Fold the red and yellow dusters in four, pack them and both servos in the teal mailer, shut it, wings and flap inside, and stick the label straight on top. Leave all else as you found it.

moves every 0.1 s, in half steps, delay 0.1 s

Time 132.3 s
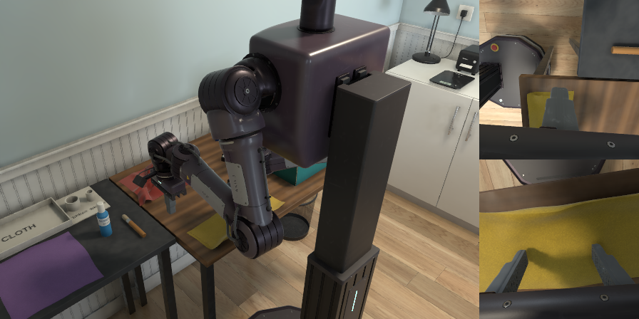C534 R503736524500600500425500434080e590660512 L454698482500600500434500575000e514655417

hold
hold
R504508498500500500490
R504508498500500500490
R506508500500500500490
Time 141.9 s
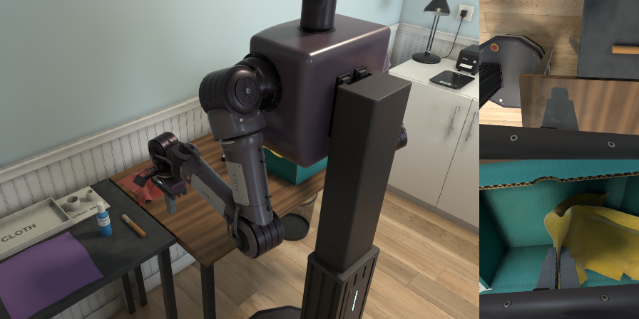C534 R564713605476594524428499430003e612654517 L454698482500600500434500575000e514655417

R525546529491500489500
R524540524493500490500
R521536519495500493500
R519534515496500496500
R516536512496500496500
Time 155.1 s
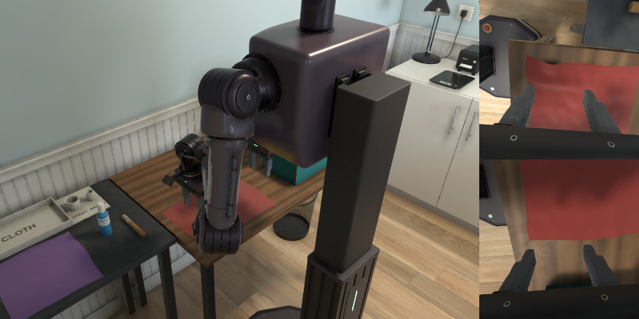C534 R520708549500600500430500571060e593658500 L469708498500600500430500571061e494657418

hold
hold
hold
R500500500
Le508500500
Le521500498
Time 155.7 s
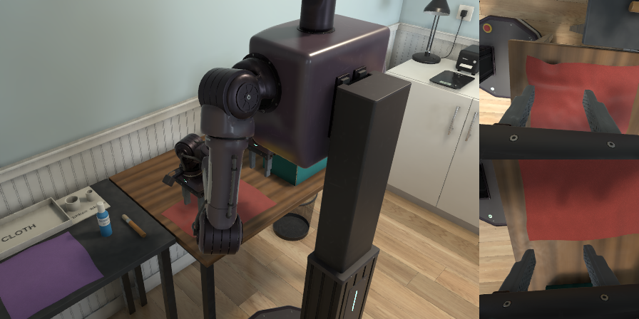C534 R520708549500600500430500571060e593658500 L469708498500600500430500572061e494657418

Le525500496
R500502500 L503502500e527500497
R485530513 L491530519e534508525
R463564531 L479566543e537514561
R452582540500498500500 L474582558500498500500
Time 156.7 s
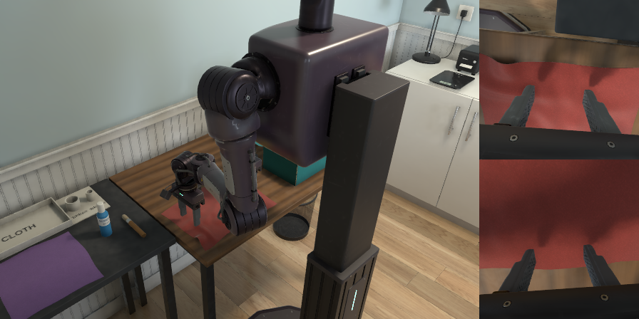C534 R509733559500600500429500571060e587660521 L462733512501600500429501571061e508660438

R500518497 L500520497
hold
R501508499
R501508499500500500490 L500508497500500500490
R501508499500500500490 L500508497500500500490
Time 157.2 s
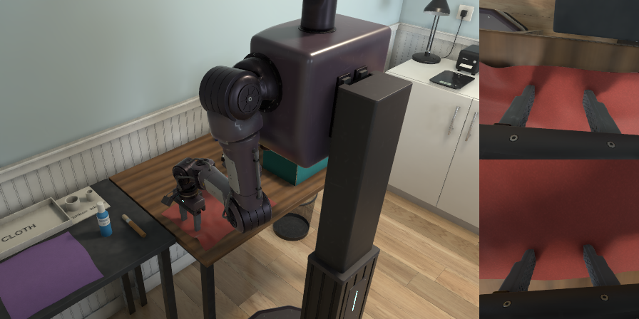C534 R509738559500600500429500571060e586660523 L463738512500600500430500571061e509660441

R501508499500500500490 L500508497500500500490
hold
L500508497500500500490
R503508497500500500490 L500508497500500500490
R503508497500500500490 L501508496500500500490
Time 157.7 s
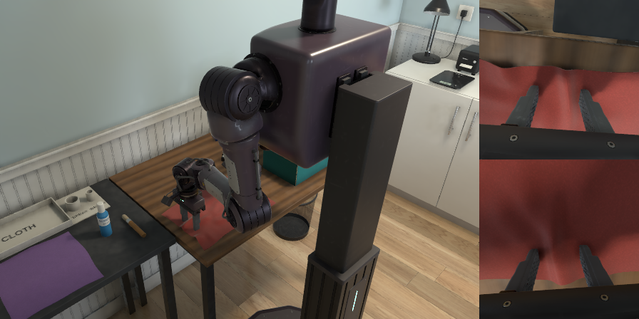C534 R508738559500600500429500571050e586660523 L463738512500600500429500571051e509660441

R503508497500498500490 L501508496500500500490
R503508497500498500490 L500508497500500500490
R503508497500500500490 L501508496500500500490
R503508497500500500490 L501506496500500500490
R501508496500500500490 L501508496500500500490
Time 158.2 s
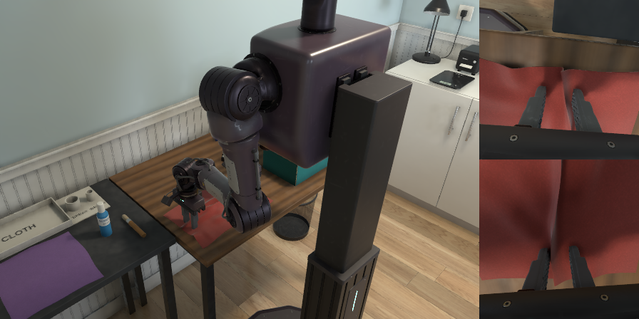C534 R508738559500600500429500570023e586660523 L463738512500600501429500571031e509660441

R503508497500500500490 L501508496500500500490
R503508497500500500493 L501506496500500500490
R504508496499500499494 L501508496499500499490
L501508496499500499494
L501508496500500500494
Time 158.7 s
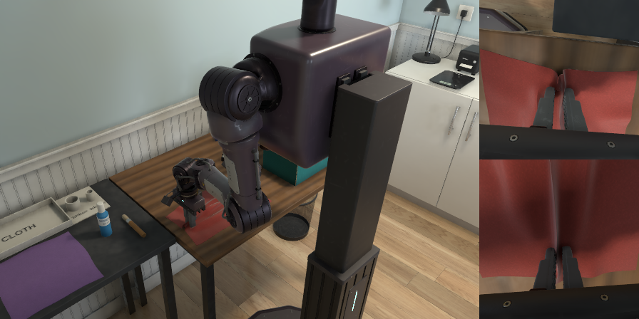C534 R508737559500600501429500571007e586660523 L463738512500600500429500571011e509660441

hold
hold
hold
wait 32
R501492496 L501490496
R501472496 L500470497
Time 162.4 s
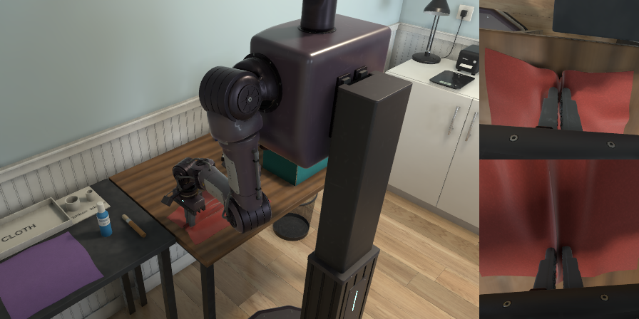C534 R508737559500600501429500571006e586660523 L463737512500600500429500571003e509660441

R496444499 L496442502
R494420503500500500495 L497422503
R494412503 L494412503
R493412505500500500500 L492410506
R492410506 L492412509
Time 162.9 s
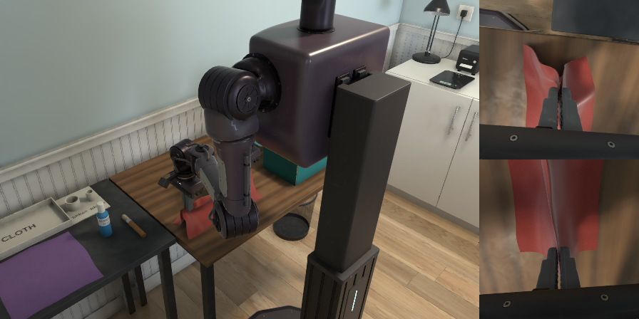C534 R507719560500600500429500571002e584661516 L461719513500600501429500571003e502660435

R492418506 L493420507
R497450503 L496450504
L501482501
R503498500
hold
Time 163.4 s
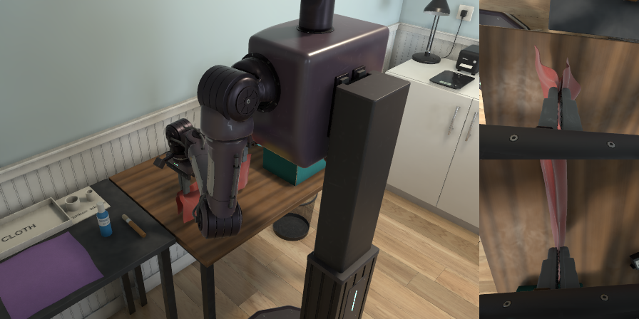C534 R506705561500600500429500571002e578660510 L460705515500600500429500571003e493660434

hold
hold
R503500497
hold
R504500498
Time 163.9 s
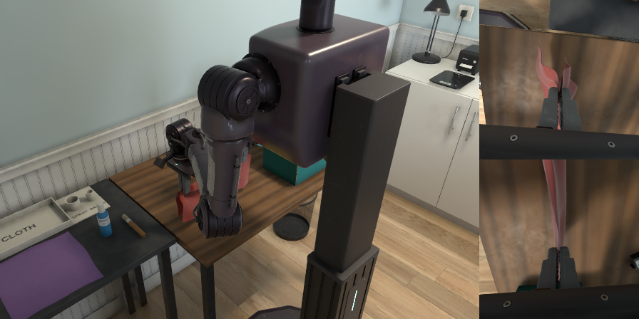C534 R506705561500600500429500571002e578660510 L460705515500600500429500571003e493660434

hold
hold
hold
hold
hold
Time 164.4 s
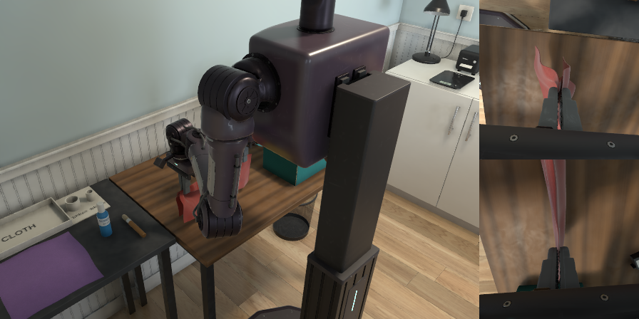C534 R506705561500600500429500571002e578660510 L460705515500600500429500571003e493660434

hold
hold
hold
hold
hold
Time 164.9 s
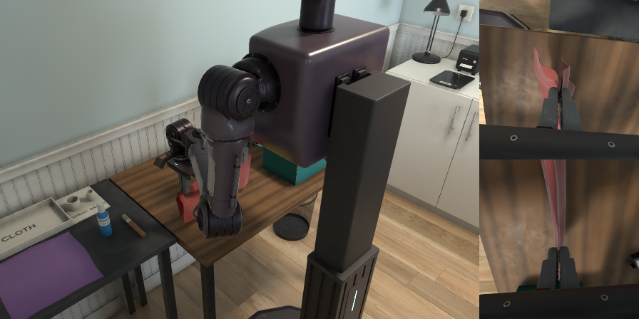C534 R506705561500600500429500571002e578660510 L460705515500600500429500571003e493660434

R518524481 L518524481
R534550466 L534550466
R542558460 L542558460
R542556460 L542556460
R541558461 L539556460
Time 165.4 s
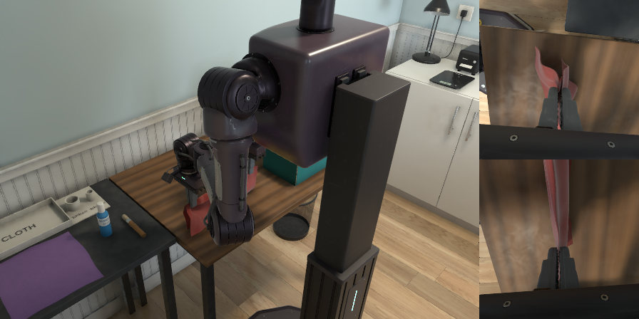C534 R513715554500600500429500571002e587660509 L467715508500600500429500571003e500660428

R538558462 L538556462
R538556462 L538558462
R538554462e548490522 L538554462e551490489
R537546463 L537546463
R535534467 L535534467
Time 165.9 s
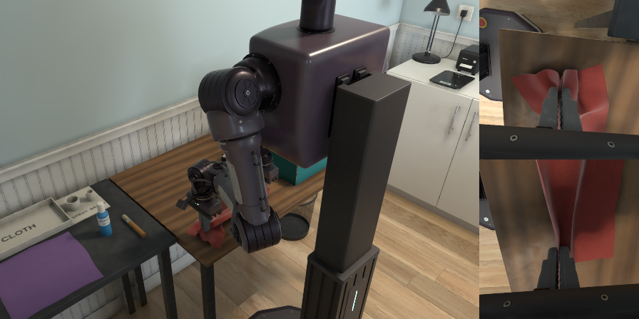C534 R523731543501600500429500571002e603658512 L477731497501600500429500571003e514657421

R531524469 L531524469
R527516471500500500538 L527518471500500500537
R520510478 L519508479
R512506487 L509502490
R507504493 L505500494
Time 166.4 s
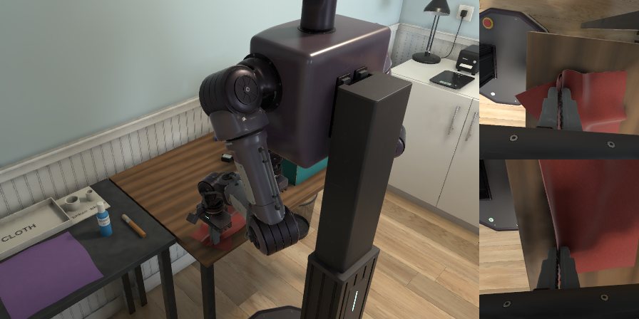C534 R530736537500600500429500571002e612655515 L484736491500600500429500571004e523653417

R507502493 L505498494
R505498494 L507498493
R505494494 L507496493
R504478496 L505478494
R503460497 L501462496
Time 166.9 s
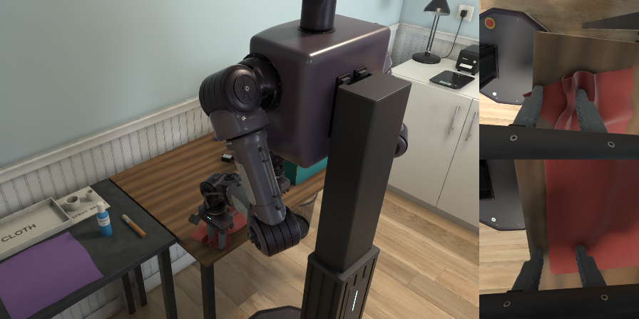C534 R532735535500600500429500570040e614654514 L486735489500600500429500571040e523652415

R501454496 L500454497
R501456496500498500540 L496452496500500500460
R490470493500484500500 L471446487503500503500
R477486490500470500500 L444438478507500507500
R471494490500464500500 L432434476509500508500
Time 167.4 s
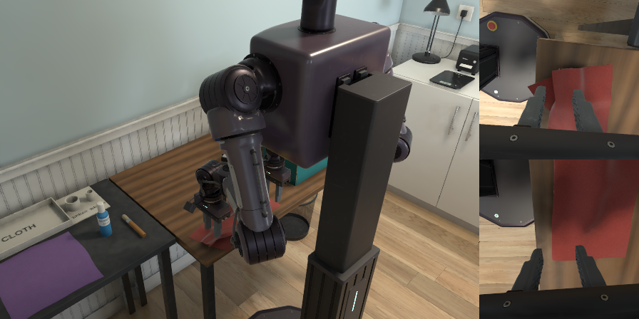C534 R530725534500600500423500564042e614653508 L481721487498600502429497571026e515652408

R474494490500462500500 L431434475509500511500
R474492490500462500500 L431432475509500511500
R473492488500464500500 L431432475509500508500
R475494488500464500500 L430434476509500508500
R474494490500464500500 L431434477509500511500e523506532
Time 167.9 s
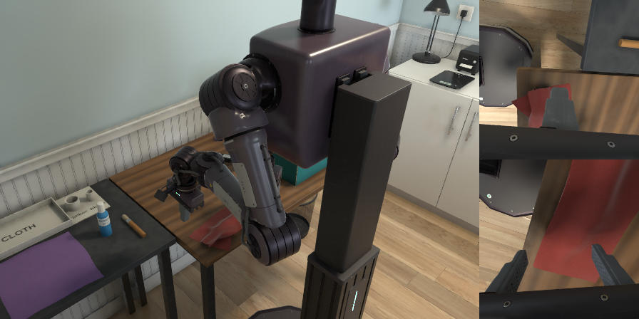C534 R522724531500600500406500533080e607656511 L462702481490599511430485570000e522649406

R473492488500464500500 L430432476509500511500
R473494488500464500500 L435438476507500510500
R474494490500464500500 L463462485
R475492488500464500500
R475492488499464501500 L500498497
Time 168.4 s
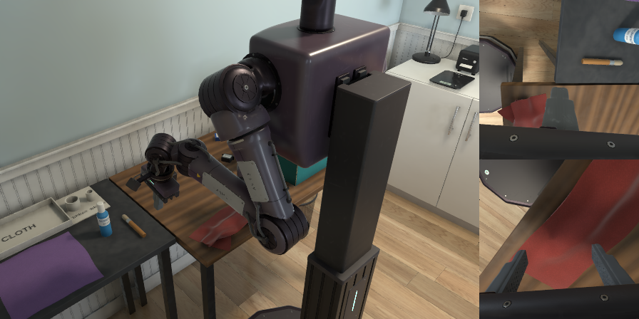C534 R515722529500600500400500499080e600658513 L447688476483597517432476569000e527651416

R474492490499462501500e462508503 L501500499501498501500
R474494490500464500500e461506505
R474494490500464500500e465506503 L503500500500500500500
R475494488500464500500
R473492488500464500500
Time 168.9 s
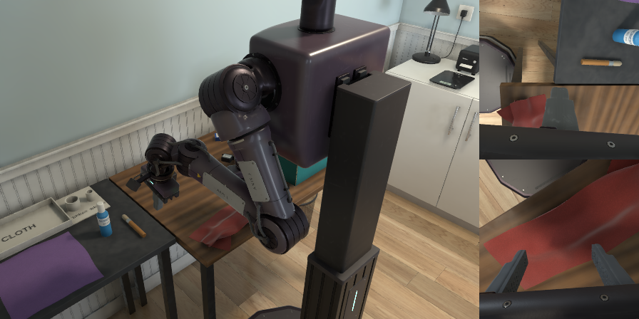C534 R507720526500600500407500463080e590660514 L447688476483597518431475568000e527651417

R474492490500464500500
R474492490500464500500
R474492490500464500500
R477494490500466500500
R487496493500478500500
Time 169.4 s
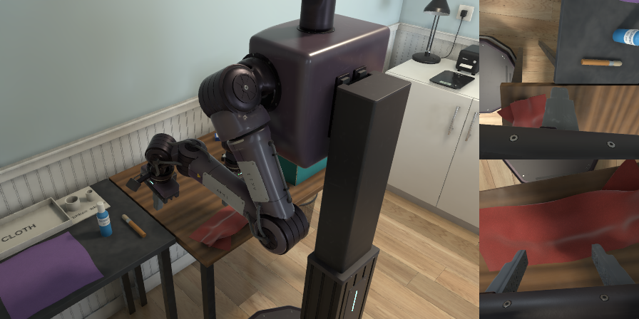C534 R499718523500600500425500434080e581660514 L447688476483597518431475568000e527651416

hold
hold
hold
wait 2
R503500500 L503498500
hold
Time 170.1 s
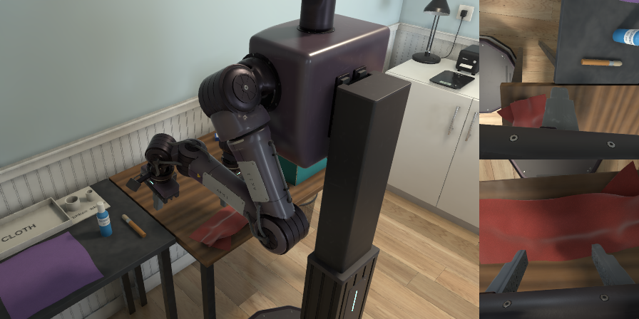C534 R498718522500600500430500429080e579660514 L447688476483597518431475568000e527651416

R503498500
L503498500
hold
R504500501500502500460 L506504503
R507502510500514503460 L522534523
R512504519500528506460 L540566545
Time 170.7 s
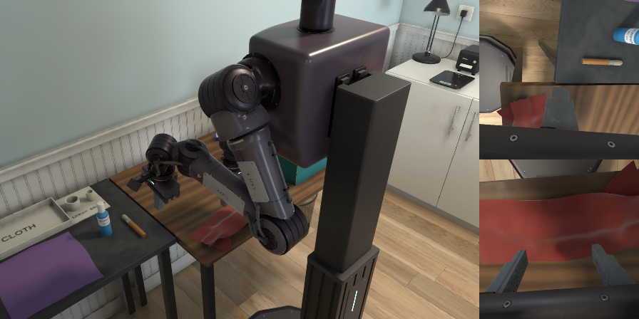C534 R499718523500600500428500431080e579660514 L447690477483597518431475568000e527651416

R517504523499534507460 L547580552
R517504523499534507460 L549582553500502500500
R514504523502534507460 L549582553e509504522
R514504523502534507460 L548580555e514506532
R514504523500534506500 L548580555e514506538
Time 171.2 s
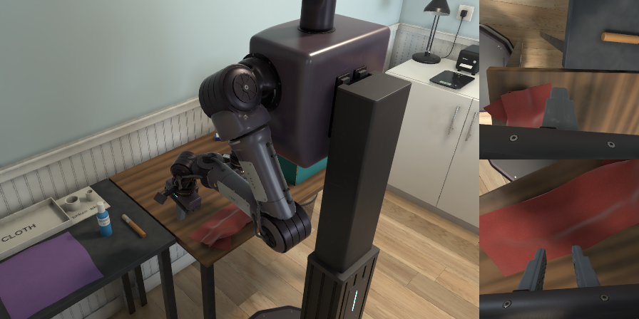C534 R502720529494600501410495457024e588660518 L460713491483597517432476569000e529651417

R514506523500534506500 L545574549e504506528
R515506522500534506500 L528544529501502501500
R515504522499532507500 L510512509
R514502523500532508500
R515504522502534507500
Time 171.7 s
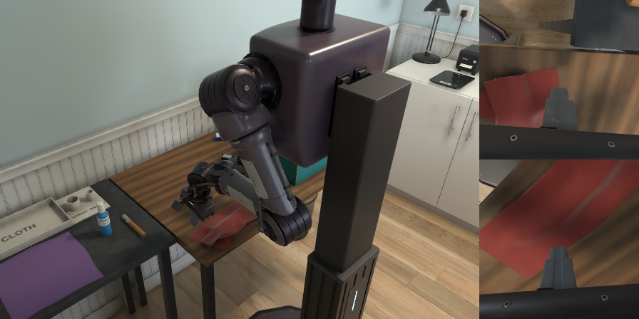C534 R506721536489599503401490488000e596659522 L467725500483597518433475570000e530652423

R514506523500534506500
R514504523500534506500
R514504523500534506500e522494515
R515504522500532506500
R514504523502532507500
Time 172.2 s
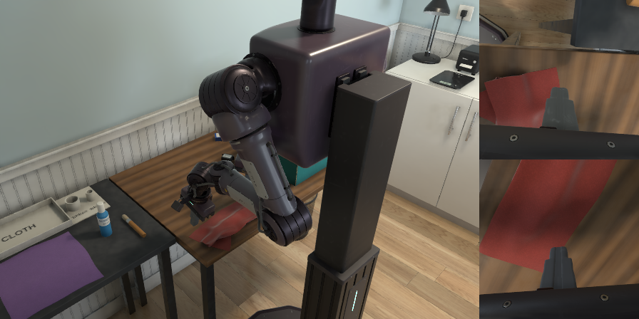C534 R510723543485599508403484521000e603657525 L467725500483597518433475569000e530652423

R515504522502534507500
R515504522500534506500
R515504525500534506500 L500500497
R514504523500534506500
R515504522500532506500
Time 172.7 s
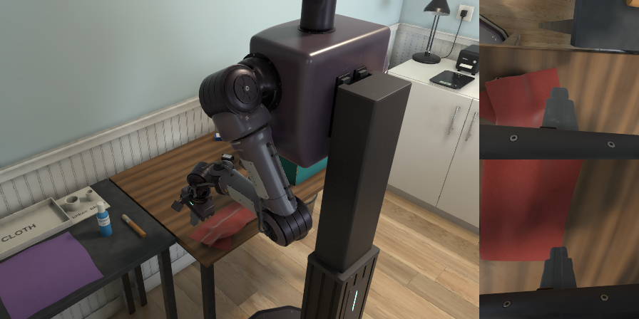C534 R513724550483598513416479551000e608655526 L467725500483597518433475570000e530652423

R515504522500532506500
R514508523502532507500 L501502499
R509524514502520504500e506494517 L501520499e494502500
R504540501 L501540499e489504498
R500544500 L499546499e487506499
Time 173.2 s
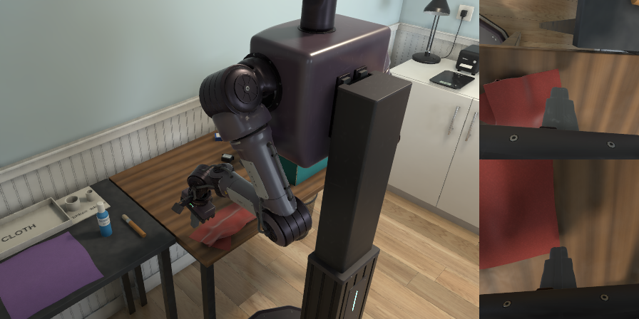C534 R517729555483597518432475569000e611654527 L468729500483597518433475570000e530652423

R499542499 L499542499
R500532497 L500530497
R499518499 L499518501
R485508511 L484508515
R471508525 L467506530
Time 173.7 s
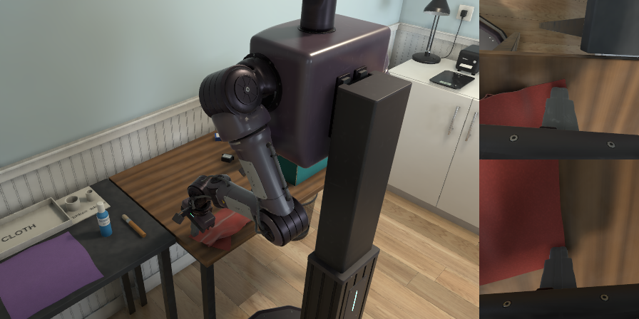C534 R516737556482597518432475569000e609654530 L467737501483597518433475569000e528653424

R462508536 L456506539
R459508536 L454506539
R461508537e455508516 L455506537
R462508536e456506519 L458506537
R463508534e455506516 L458506537
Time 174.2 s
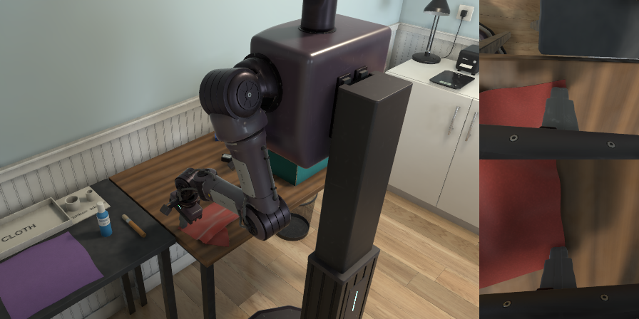C534 R505737565482597518432475569000e599657531 L455737511483597518433475569000e519658433

R463508534e455504516 L458506537
R463508537 L458506537
R462508536 L458506537
R463508534 L456506536
R463508534 L456506536e465498547
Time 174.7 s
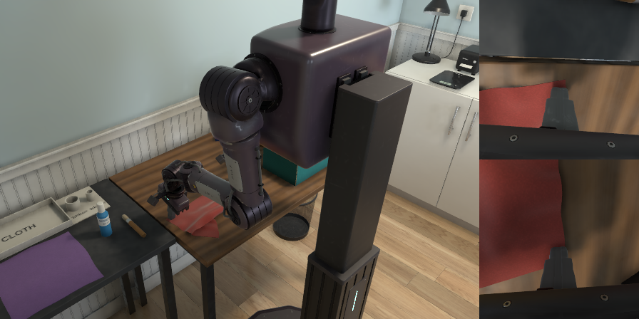C534 R495737574482597518432475569000e586658535 L444737521483597518433475569000e510660444

R465508535 L458506537e467496548
R463508534 L458506537
R463508534 L459506536
R463508534 L458506534
R463508534 L456506536
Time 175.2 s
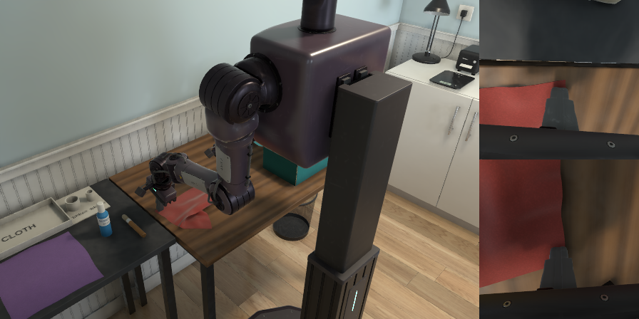C534 R484737584483597518432475569000e573656540 L432737532483597518433475570000e499659456

R467508530 L460506534
R481508518 L477506519
L492506503
hold
R504508498
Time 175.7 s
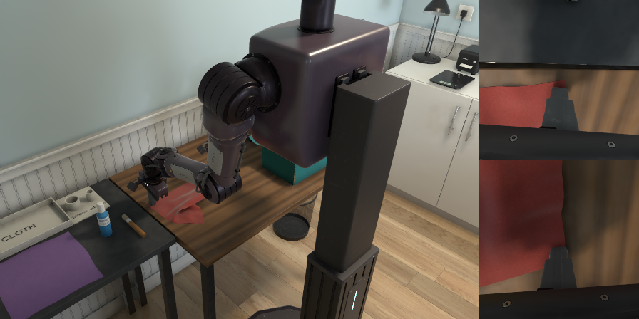C534 R478737589482597518432475569000e564653543 L426737538483597518433475570000e492656463

R506504497 L501502496
R509484487 L507480487
R516462477497500497540e525510490 L515458475497500497540
R525454461494500495540e523510483 L534448466494500495540
R535462448491500489540 L549454461490500491540
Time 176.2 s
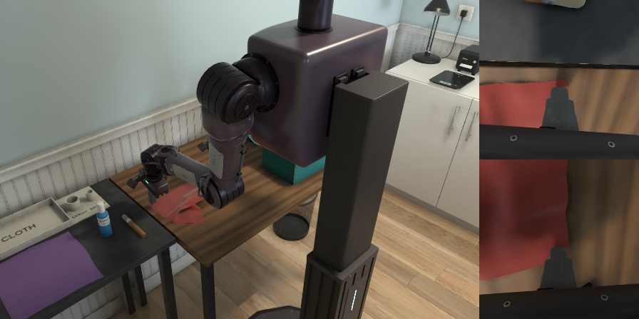C534 R480732586484597516432477570000e568655542 L428731535484597517432477570000e494658460

R539470440487500485540 L558462458485500486540
R540476442482500484540 L560466458482500484540
R541478440482500484534 L563466461482500484540
R540480445485500484500 L559468462484500485535
R527486465491500489500 L538480473490500491500
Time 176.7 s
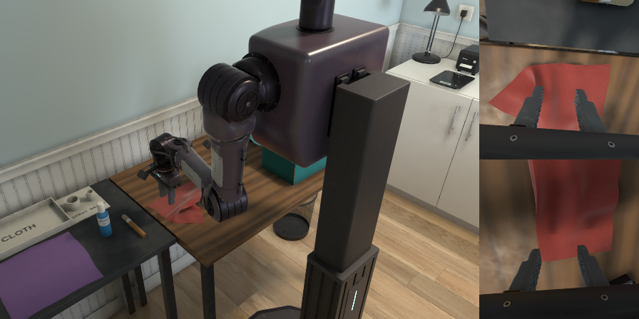C534 R491724571497600503430496571050e572658530 L444721524497600503430495572047e496660449

hold
R501500499
hold
hold
hold
